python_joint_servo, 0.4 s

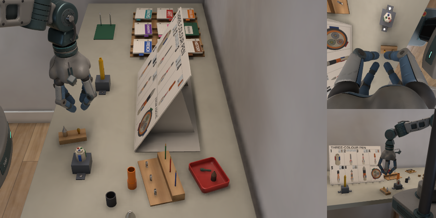R joints 72 -118 11 107 4 60 -97, 375 93 144, 5 0 -100, -76 65 -4, 25, tips 0 -22 157, 22 0 157, 0 22 157, -22 0 157. Torso joints 547. Camera 432 -806 798, 16 77 -61, 98 -20 1
arm.servo_j([1.250, -2.054, 0.190, 1.876, 0.075, 1.042, -1.700])
arm.gripper.move(0.025)
arm.move_thumb(0.000, -0.022, 0.157)
arm.move_index(0.022, 0.000, 0.157)
arm.move_middle(0.000, 0.022, 0.157)
arm.move_ring(-0.022, 0.000, 0.157)
torso.move(0.547)

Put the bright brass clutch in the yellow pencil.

arm.servo_j([1.218, -2.038, 0.219, 1.838, 0.000, 1.083, -1.607])
arm.gripper.move(0.024)
